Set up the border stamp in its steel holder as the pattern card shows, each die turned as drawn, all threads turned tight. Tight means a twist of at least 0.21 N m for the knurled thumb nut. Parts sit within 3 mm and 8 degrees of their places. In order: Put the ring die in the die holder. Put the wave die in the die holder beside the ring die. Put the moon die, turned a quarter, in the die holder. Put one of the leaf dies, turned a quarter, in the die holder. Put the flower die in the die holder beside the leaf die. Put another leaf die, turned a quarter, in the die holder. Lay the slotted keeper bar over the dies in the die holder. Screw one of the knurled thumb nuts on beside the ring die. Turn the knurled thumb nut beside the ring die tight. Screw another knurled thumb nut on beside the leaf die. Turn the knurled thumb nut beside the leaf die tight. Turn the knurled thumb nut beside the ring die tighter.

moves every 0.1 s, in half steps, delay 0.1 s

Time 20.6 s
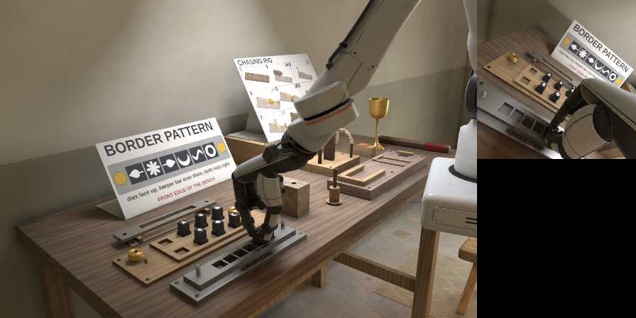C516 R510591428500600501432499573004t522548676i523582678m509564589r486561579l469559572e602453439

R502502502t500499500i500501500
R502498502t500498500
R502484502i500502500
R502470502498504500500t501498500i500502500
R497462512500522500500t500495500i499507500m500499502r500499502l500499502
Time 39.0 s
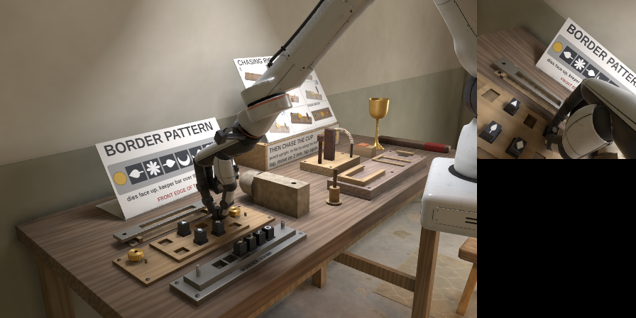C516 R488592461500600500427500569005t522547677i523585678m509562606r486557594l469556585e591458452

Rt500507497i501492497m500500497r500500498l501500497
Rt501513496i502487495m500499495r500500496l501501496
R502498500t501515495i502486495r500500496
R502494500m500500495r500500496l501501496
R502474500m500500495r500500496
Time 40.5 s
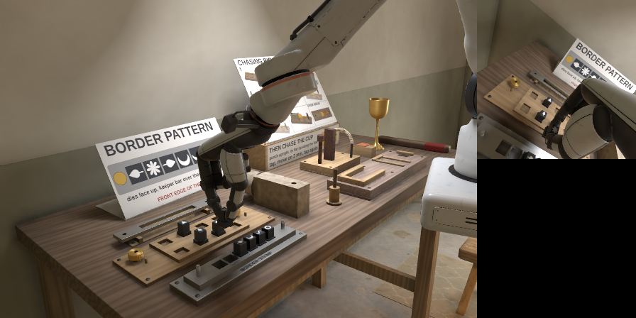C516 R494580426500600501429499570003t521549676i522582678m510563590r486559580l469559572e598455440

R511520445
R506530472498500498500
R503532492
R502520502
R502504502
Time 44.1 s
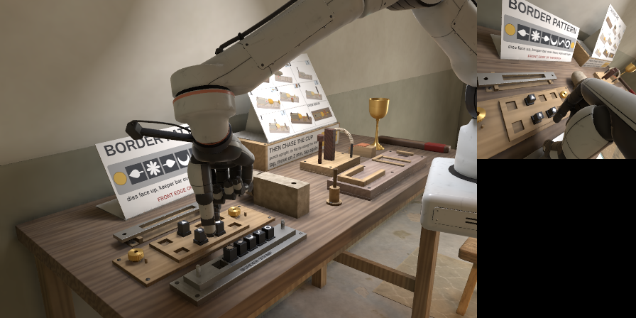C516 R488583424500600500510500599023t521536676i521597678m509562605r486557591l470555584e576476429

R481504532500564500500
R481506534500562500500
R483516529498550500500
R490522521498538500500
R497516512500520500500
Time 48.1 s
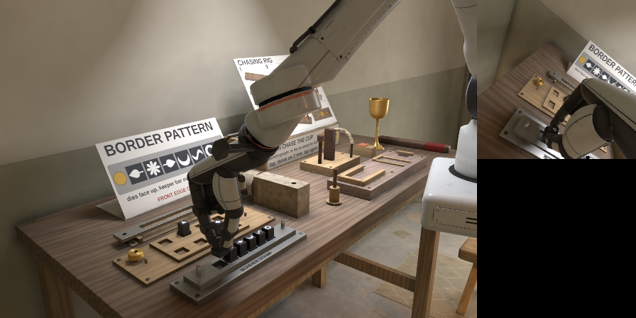C516 R492585408500600501429500571003t521549676i523583679m510564590r486560580l469560572e593461431

hold
R502498502500500500500
hold
hold
hold
R502502498502500502500
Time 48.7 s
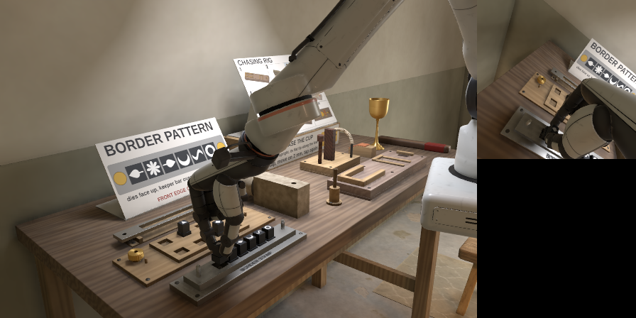C516 R492587408500600500429500571003t522549676i523583679m510564589r485561579l469560572e592462430

R502506496505500507500
R502508498
R502508500
R502510502500502500500
R502510502
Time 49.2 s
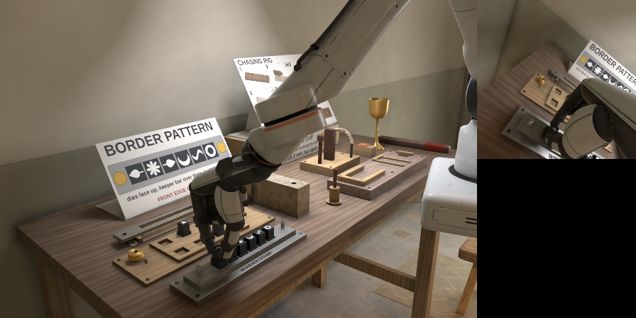C516 R492589408498600503430496571003t522549676i523583679m510564589r485561579l469560572e591463429

R502508500
hold
hold
hold
R502500502t501508498i501492497
Rt499500500i500499500
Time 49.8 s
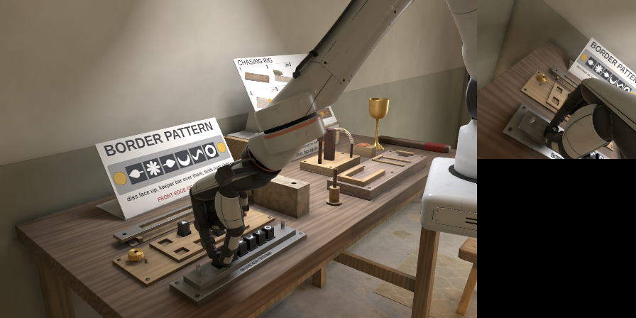C516 R492591408498600503430496571003t522549676i523583679m510564589r485561579l469560572e590464428

R502500502t500499500i500501500
Rt500499500i500502500
R502484500t501498500i500502500
R500466504t500498500i499503500
R488458521t500492500i499508500m500499506r500498505l501498504
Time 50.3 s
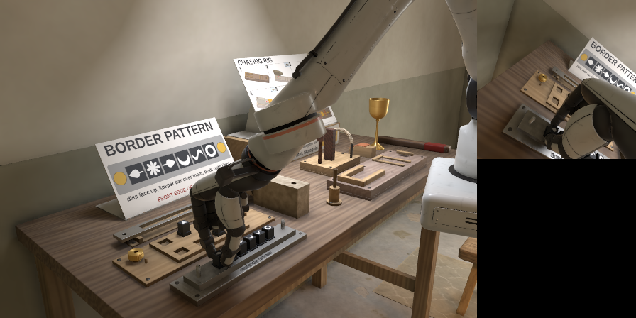C516 R492590408498600503430496571007t522546677i523585679m510564589r485561579l469560572e590464428

R476462546t500487499i499513499l500498504
R459476573498498498500t500484500i499516500m499499511r500498510l501497508
R448490592t500487500i499514500r500498507l501499504
R443498601498498500500t500493500m499501505r500500505
R445498603498498500500m500500503r500500503l500500502
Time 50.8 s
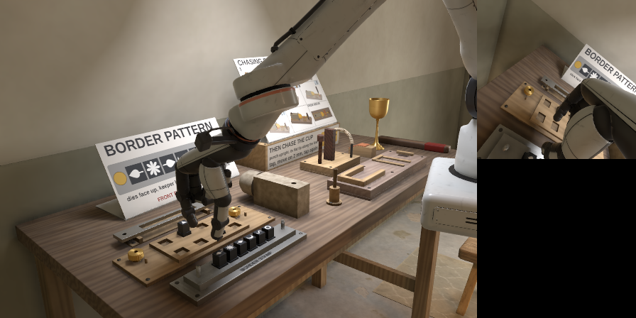C516 R485583420499600502429497571029t522531677i522601678m509562598r486558587l469557579e589461436

R445498603m500500503r500500503
R443498603500500500500r500500503l500500502
R447498594m500500503r500499502l501500502
R452502586500498502500l501500502
R461512573
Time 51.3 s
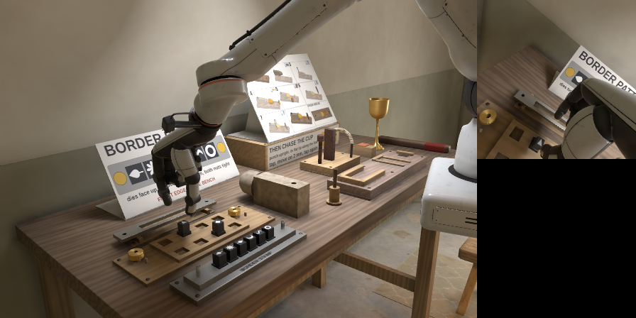C516 R467583450501600500428500570036t522527676i521607679m509562604r486558593l469557582e581466447

R469522557500500502500l501499501
R483530533
R493530515l500499501
R500520504l500500501
hold
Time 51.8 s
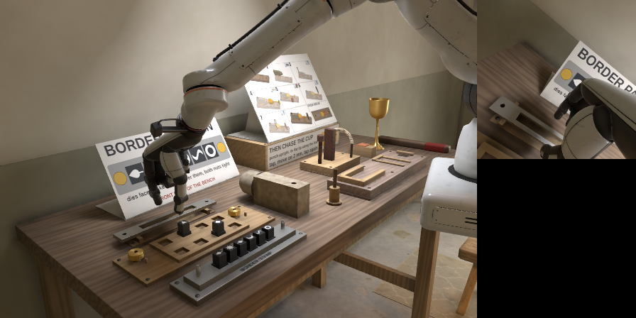C516 R459590463501600500428501569036t522527676i521607679m509562605r486557594l470556584e575472452

R502498500
hold
R502500500t500503500i500495499
R502508500t500505500i500493499
R502516500i500494500
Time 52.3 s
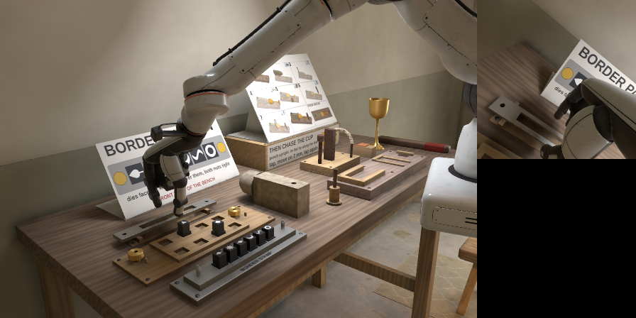C516 R459591463500600500428500569035t522527676i521606678m509562605r486557594l469556585e574472452

R502516500t500504500i500496500
R502514500t500503500i500496500
R502512500t500503500i500495500
R502510498t500503500i500495500
R504504498t500504500i500495500
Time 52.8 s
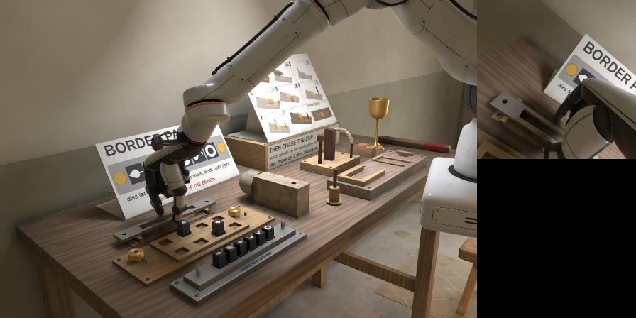C516 R459596463501600500428500569025t522534676i522598678m509562605r486557594l469556585e572474452

R504502498i500495500
Rt500504500i500495500
Rt500499500i500495500
Rt500508499i500492498m500500498r500501499l501500499
R504498500t501517496i502483495m500499495r500500496l501500496
Rt502526493i504476492r500500496
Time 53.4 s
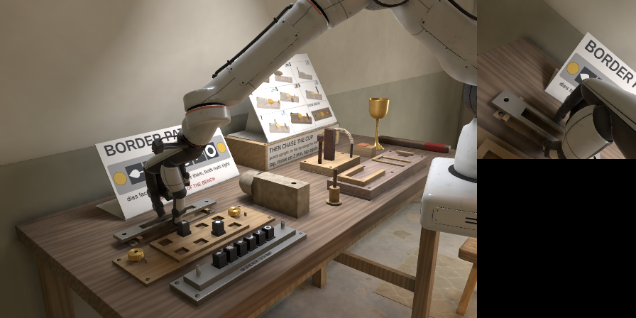C516 R459597462500600500428500569020t522536677i522592679m509562605r486557593l470556584e572475452

Rm500500495r500500496l501501496
Rt502526493i504475492m500500495r500500496l501501496
Rr500501496
R502494500m500500496r500501496l500501497
R504472500m500500496r500501496l500501497
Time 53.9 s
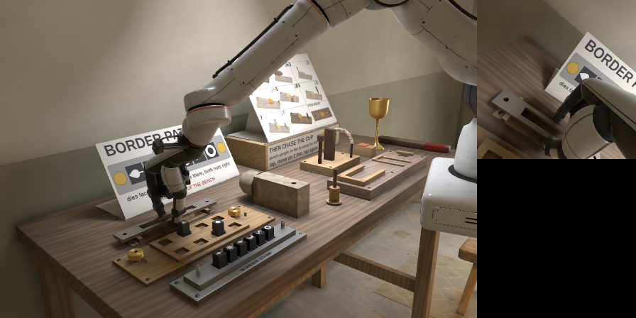C516 R459597462500600500428500569017t522538676i523591678m509562597r486557587l470557578e572475452

R509450495
R529440472m500500496r500501496l500501497
R555448447
R575466428m500501497r499502498l500501498
R588486420
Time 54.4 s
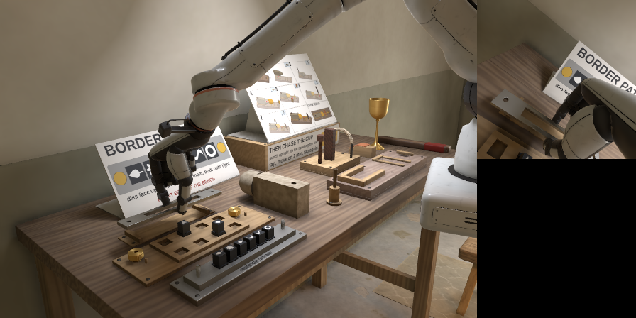C516 R465587456500600500428500569017t522538677i523591678m509562591r486558581l469559574e580467450

R592498418m500502498r499502499
R590498418
R586496419
R579496427
R570496438
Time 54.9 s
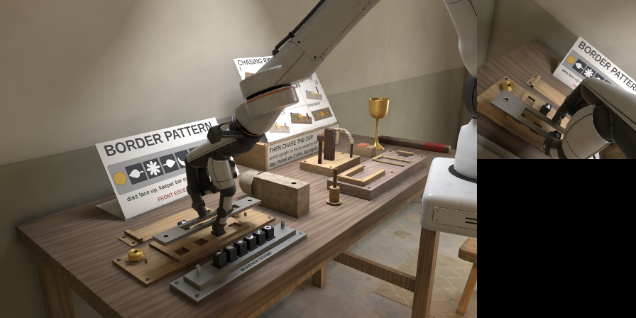C516 R487585436499600501428499569018t522538677i523591678m509564589r485560580l469559573e594457442

R559498449
R544502462
R528504474498502498500
R515502487
hold
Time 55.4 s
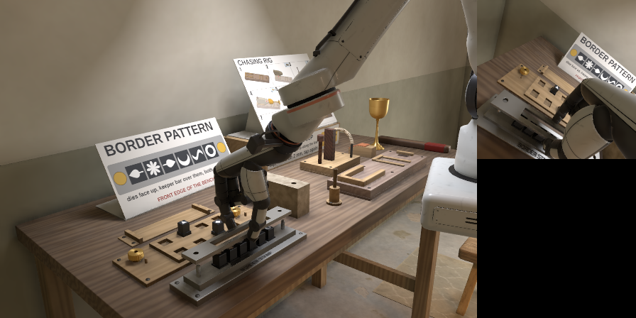C516 R502586422499600501428499569018t522538677i523591678m509564589r485560580l469559573e600454437

hold
R502496500
hold
hold
R502498500500500498500
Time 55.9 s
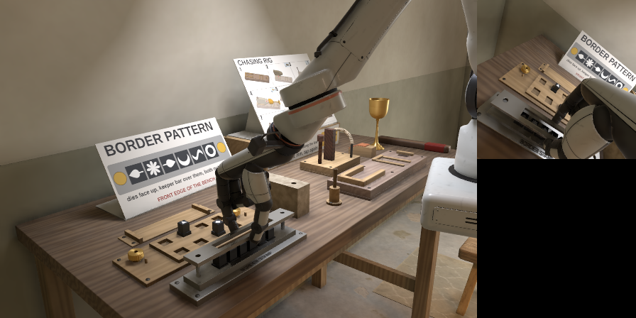C516 R503586421500600500428500570018t522538677i523591678m509564589r485560580l469559573e600454437

R502502498
R502504498500502498500
R502506498
R502506500t504525493r500501499
R502506500
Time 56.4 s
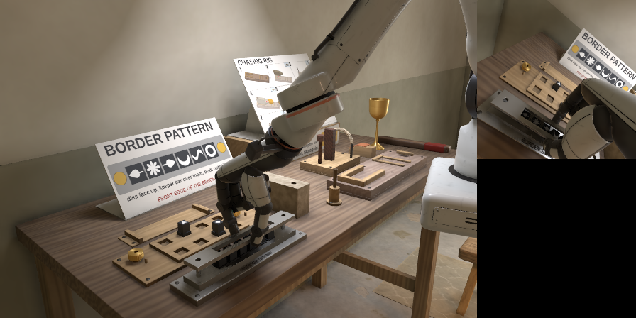C516 R504588420502600500429501571018t522538677i523591678m509564589r485560580l469559573e599455436

R502510500
R502508500
R502506500
R502506500
R502506500
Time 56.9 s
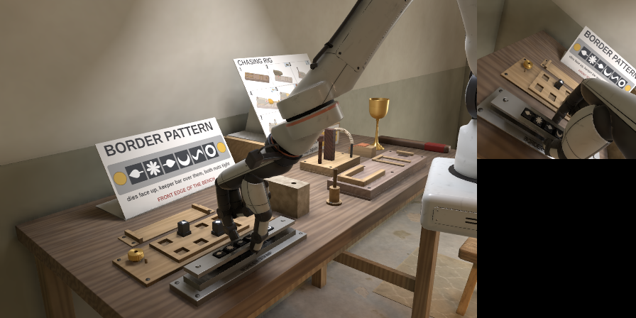C516 R504591420502600500429501570018t522538677i523591678m509564589r486561580l469559573e597456436

R504502500
hold
R502496500
hold
R502498500t503521494i502478493
R502500500t501509498i501491498
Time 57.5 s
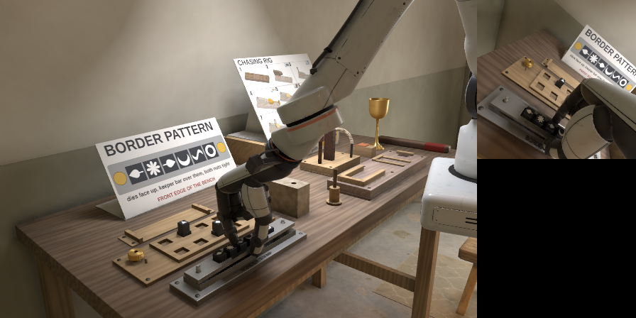C516 R504593420502600500429501570018t522539677i523591678m509564589r486561580l469559573e596457435

Rt500499500i501500500
R504498502i501501500
Rt500499500i500502500
R502488500t500498500i500502500
R502470502t500496500i500504500m500500501r500500501l500500501
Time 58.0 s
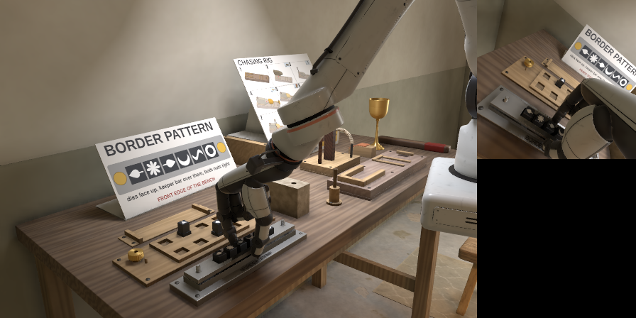C516 R504593420501600500429501571021t522536677i523594679m509564589r486561580l469559573e596457435

R501454514t500493500i500508500m500499507r500498506l500500504
R499448534t500496500i499507500m500499508r500498505l500499505
R494464566m500500508r500498509l501497508
R489486597500498500500i499501499m499500508
R488498615m499499507r500499507l501499503
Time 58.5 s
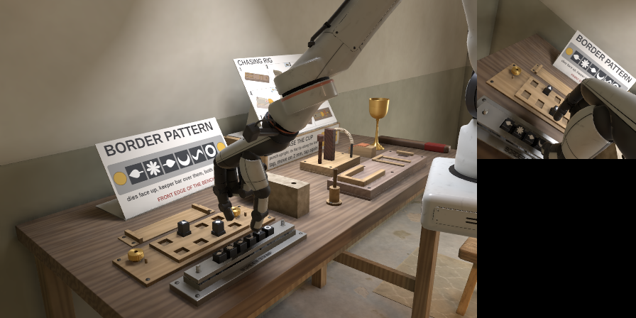C516 R502583430502600500429501570031t522531677i522602679m509563598r486558588l469557580e602453441

R488498615m500500503r500500503l501500502
R488498609502500502500m500500503r500500503l501500502
R491500602502500502500
R492506588r500499501l500499502
R492514572502500504500m500500501
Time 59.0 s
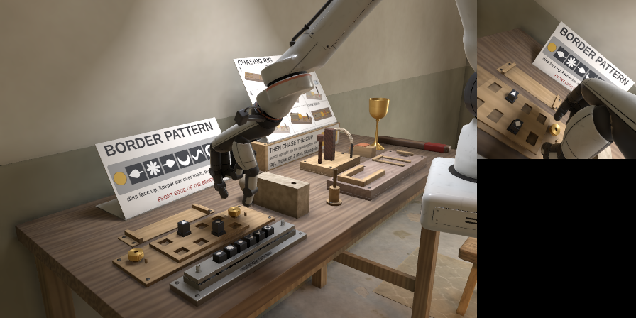C516 R498583460502600500428501569030t522531677i522603678m509562604r486558594l470556584e602451452

R496524546
R500530524
R501522508m500500501
R502508502500500500500
hold
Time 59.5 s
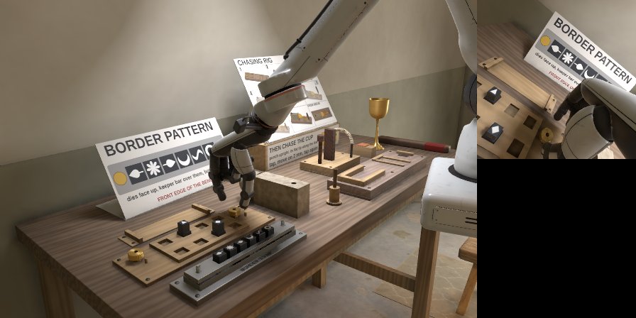C516 R497589469500600500428500569030t522531677i522603678m509562605r486557594l469555585e598453455

hold
R502506500502500502500t500502500
R502516498t500505500i500496500
R502520500
R502514502t499504500
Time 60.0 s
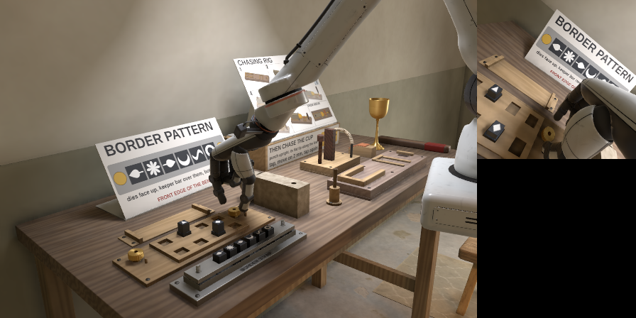C516 R497592468500600500428500569026t522534677i522601678m509562605r486557594l469555585e597453455

R502512500t499504500i499496500
R504510498t499504500
R504506498t500504500i500496500
R504502500t500504500i500495500
Rt500499500
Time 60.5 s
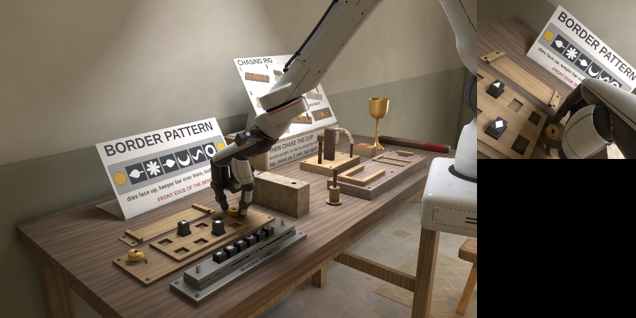C516 R497595468500600500428500569018t521540677i522596678m509562605r486557594l469555585e594455455

Ri500495500
R502498500t500498500i500495500
Ri500495500
Ri500495500
Rt500501500i500499500
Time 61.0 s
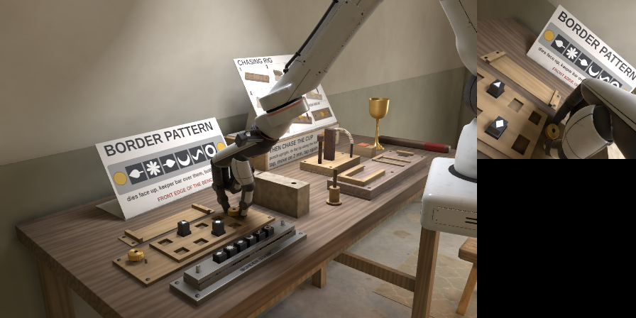C516 R497596468500600500428500569016t521538677i522590678m509562605r486557594l469555585e594455455

Rt501506499i501496499m500500499r500500499l501500499
Rt501513497i501490497m500500495r500500496l501501497
Rt501518495i502484494l501501496
Rm500500495r500500496l501501496
Rt502517496i503483495m500500496r500500496l501501496
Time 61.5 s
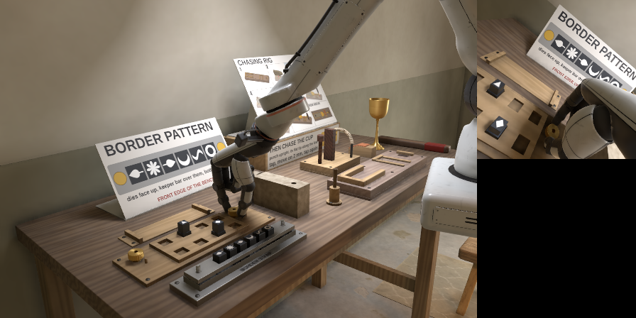C516 R497596468500600500428500569012t521541676i522587678m509562602r486557591l470556582e594455455

Rm500500496r500500496
R502494502t501517496m500500496r500501496l500501497
R502476500m500500496r500501496l500501497
R506456497m500500496r500501496l500501497
R522444484m500500496r500501496l500501497
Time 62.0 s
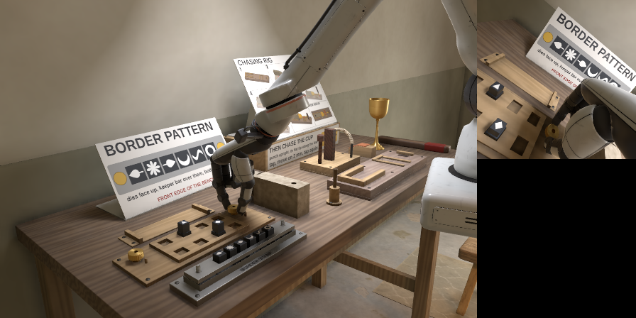C516 R497594468500600500428500569012t521542676i523587678m509563596r486557585l470558576e595454455

R537446467m500500496l500501497
R555462447m500501496r499502498
R568482432
R573494430
R566500438t502517496r500502499
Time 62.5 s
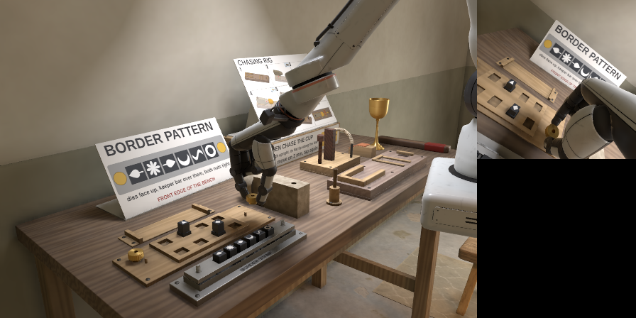C516 R510582455499600501428498569013t521542676i523587678m509564589r486559580l469559573e610447452

R557502447
R546502458498500496500
R535506469
R522510480
R513510491
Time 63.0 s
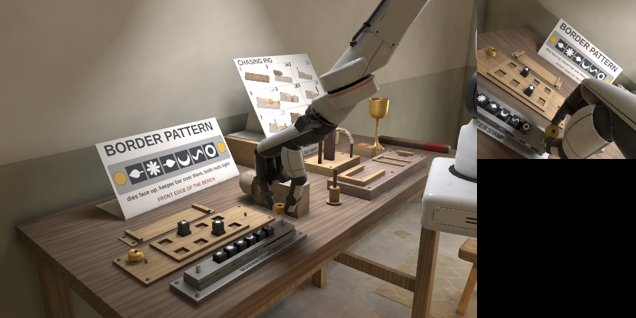C516 R523583443499600501428499569013t521542677i523587678m509564589r486561580l469559572e618445449

hold
hold
R502498502498500500500
hold
R502498500
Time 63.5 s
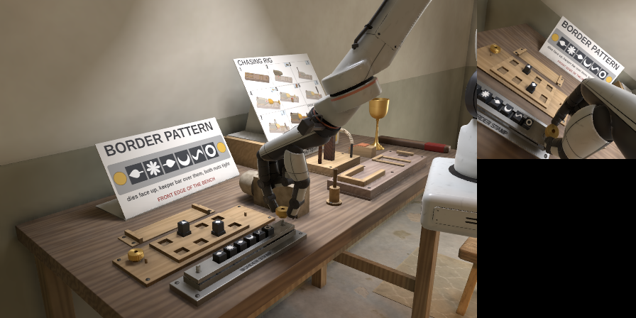C516 R524584442500600500428500569013t521542677i523587678m509564589r486561580l469559572e617445449

hold
hold
hold
R500500502
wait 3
R502500500
R502504498500502500500
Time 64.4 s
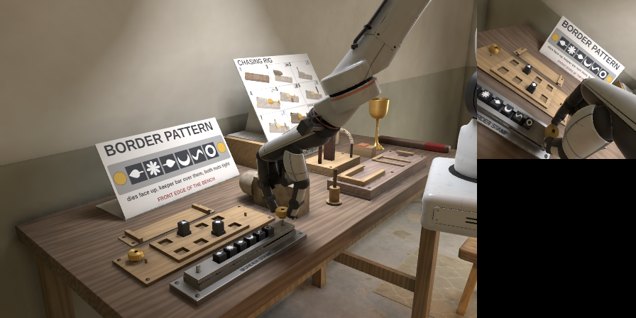C516 R523585442500600500428500569013t521542677i523587678m509564589r486561580l469559572e617445449

R502506498
R502508500
R502508502
R502510502
R502508500
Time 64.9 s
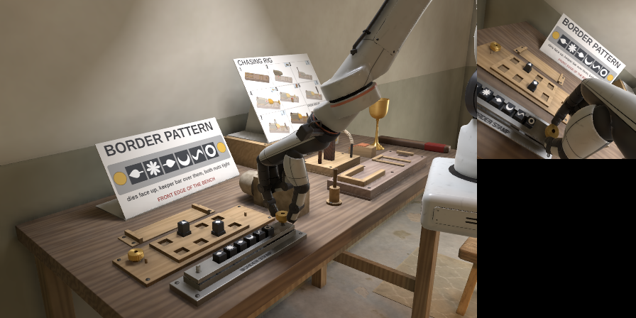C516 R524587442500600500429500570013t521542677i523587678m509564589r486561580l469559572e615446448

hold
R502498502
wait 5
R502498500t503516496i502486496
Rt501507498i501493498
R502496500t500499500i500500499
R498496496i500501500
R478500474t500498500i500501500
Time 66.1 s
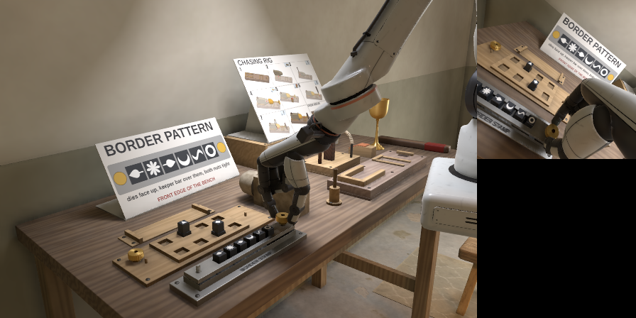C516 R524588442500600500429500570015t521540677i522589678m509564589r486561580l469559572e615446448

R464502455500498500500t500498500i500501500
R497504464t500496500i500505500m500500503r500499502l500499502
R543500488t500496500i499507500m500499507l500499504
R564498522i499506500m500496508r500497508l500498504
R558498549t500499500m500499509r500498505l501498508
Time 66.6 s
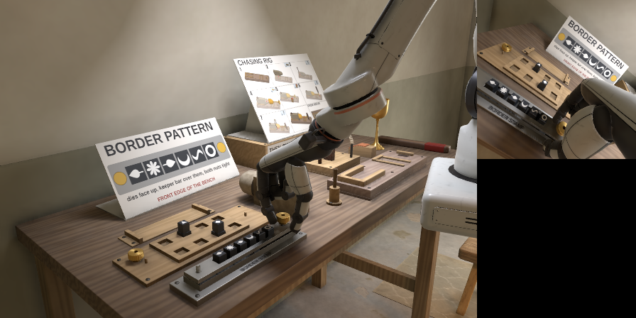C516 R523588435500600501428500569020t521537677i522594678m509563592r486560582l469558574e613447445

R542504572i498495499m499500509l501499505
R510500565i499487498r500500503l500500504
R468498543i499496499l500500502
R444500517i499499500m500500502r500500503l501500502
R440500480i500501500r500500503l501500502
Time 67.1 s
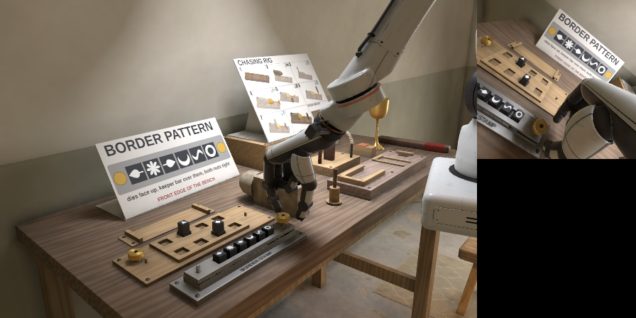C516 R526588448500600499428501569022t521536677i521596678m509561604r486558589l469556582e618445450

R448498453r500500503l501500502
R466496437t510506500r500500503l500499502
R492498437t513514499r500499502
R532500459t504506499
R557498487t499500500
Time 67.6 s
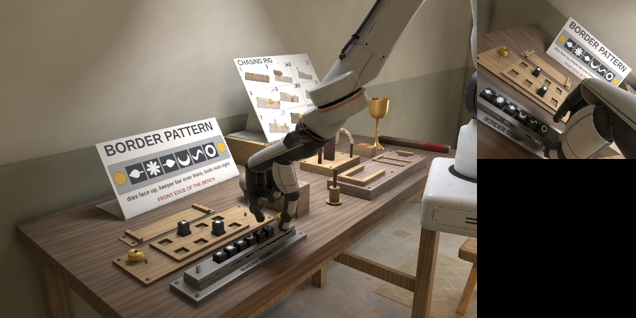C516 R519589435501600501428500569021t523537676i522598678m509561605r486557593l469555585e610448445

R562498522l501500500
R556500549
R540504568i498493499
R510500565i500487499
R470498543i500496500
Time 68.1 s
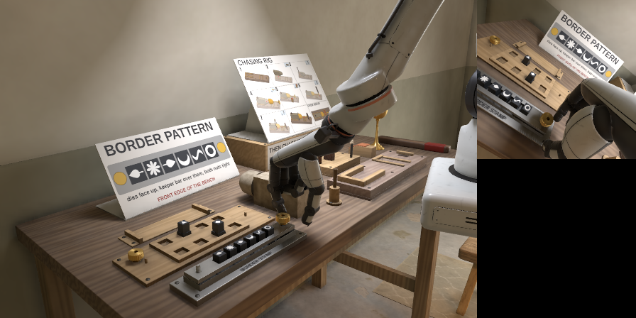C516 R530588445500600500428500569023t521536677i521599678m509561605r486557593l470555585e619445449

R444500515i500499500
R438500480i500501500
R446498453
R466496437t509506500
R492496435t513514499
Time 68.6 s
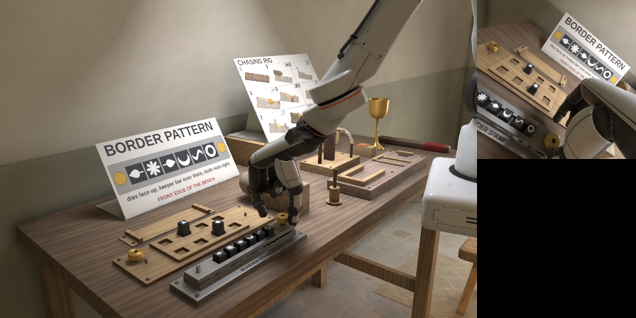C516 R518589442501600500428501569032t516526677i522597678m509561605r486557593l470555585e611447448

R532500459t504506499
R557498487t500501500
R564498522t498499500
R556500549
R540504568t499499500
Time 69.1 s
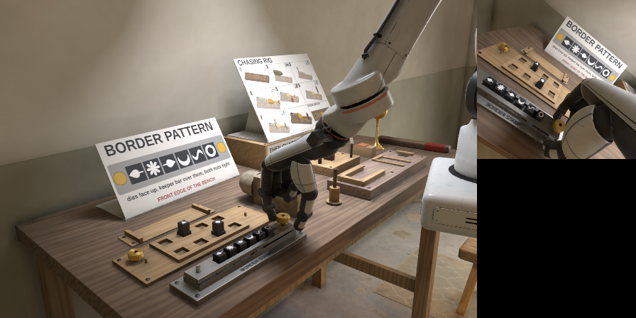C516 R526588436499600500428499569025t522537676i523604679m509561605r486557593l470555585e616446446

R508500563i499487498
R468498543i500496499
R446500517i500499500
R440500480
R446498453
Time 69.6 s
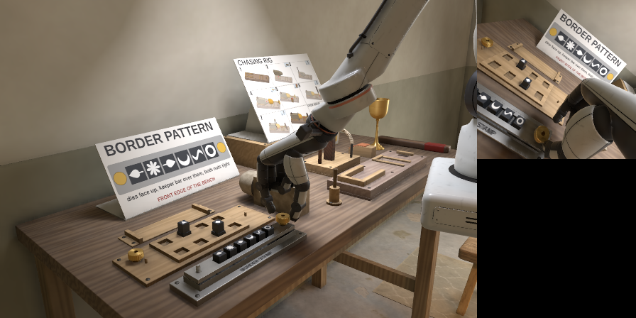C516 R524589448501600499428501569022t521535677i522596678m509561605r486557593l470555585e615446450

R466496437t509506500
R492496437t512514500
R532500461t504506500
R556498485t500501500
R564498520t498499500
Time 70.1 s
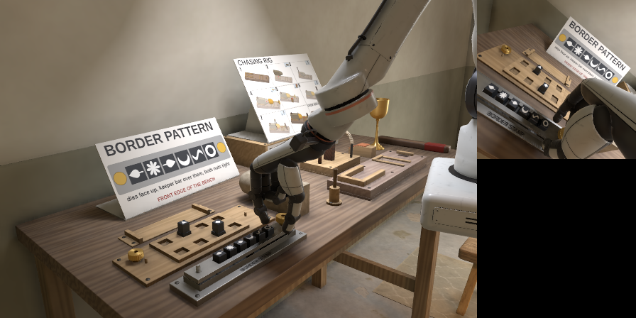C516 R522589435500600501428500570021t523537677i522597678m509561605r486557593l470555585e611448444

R556500549
R540504568t499499500
R514500564i499488498
R498498540i500497500
Ri500499500
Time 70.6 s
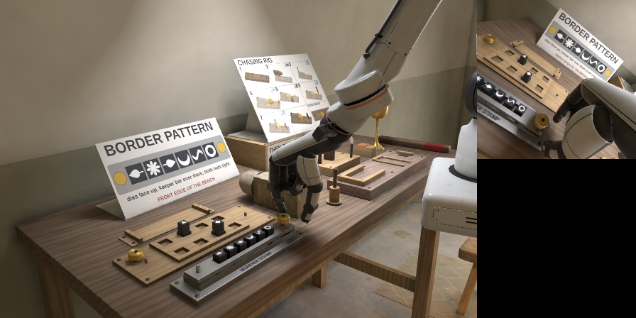C516 R530589448500600500428500569022t522536677i521597678m509561605r486557593l470555585e619445450

hold
hold
R471500505i499500500
R445500505
R438500480
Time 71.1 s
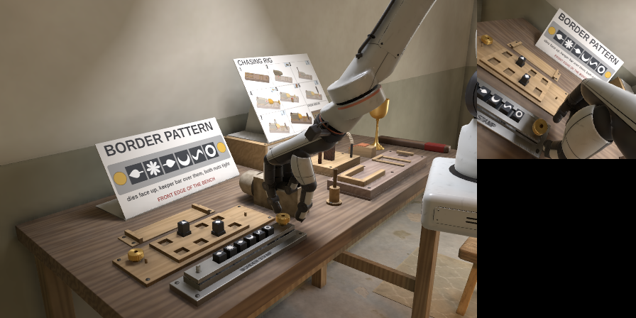C516 R526589448500600500428500569022t522536677i521597678m509561605r486557593l470555585e618445450

R446498455
R466496437t509506500
R492494435t513515499
R532498459t504507499
R557498487t500501500
